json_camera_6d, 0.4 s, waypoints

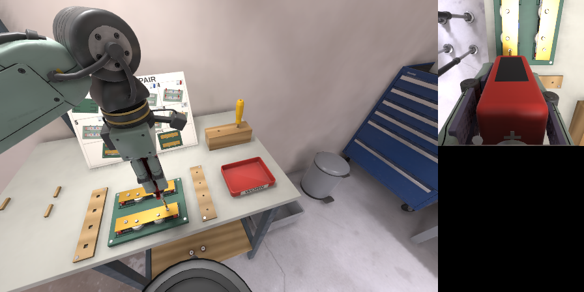R -140 62 358, 0 73 68, -30 -65 70, 42. Base. Head -18 43. Camera 486, 0 -74 -68
{"arm": {"position": [-0.140, 0.062, 0.358], "rotation": [-0.953, 0.205, -0.222, -0.302, -0.651, 0.697], "gripper": 0.042}, "base": [0.000, 0.000, 0.000], "head": [-0.313, 0.742]}

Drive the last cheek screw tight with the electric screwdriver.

{"arm": {"position": [-0.139, 0.071, 0.366], "rotation": [-0.953, 0.205, -0.222, -0.302, -0.651, 0.696], "gripper": 0.030}, "base": [0.000, 0.000, 0.000], "head": [-0.310, 0.743]}
